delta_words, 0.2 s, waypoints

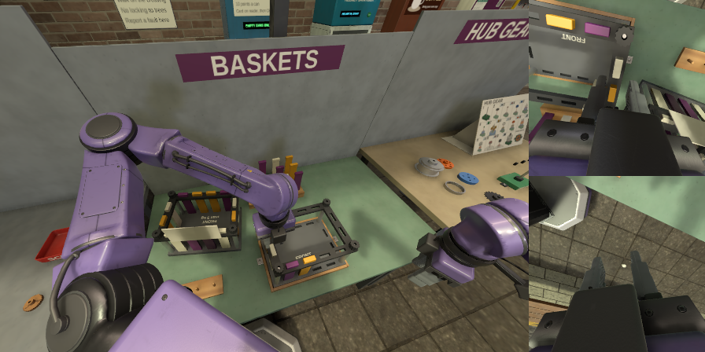R 369 458 136, 0 100 0, 66 0 75, 38. L 26 481 224, 3 100 1, -96 3 -27, 30. Base. Camera 1510, 0 71 71, 100 0 0

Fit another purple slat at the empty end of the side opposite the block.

R right 0 L right 0 B503500490
